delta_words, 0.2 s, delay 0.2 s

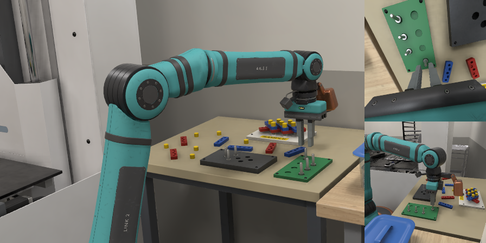R 322 486 1528, 0 100 0, -81 0 59, 18. Camera 549, -2 25 97, 100 8 0

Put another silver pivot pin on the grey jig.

R left 1 down 19 away 1
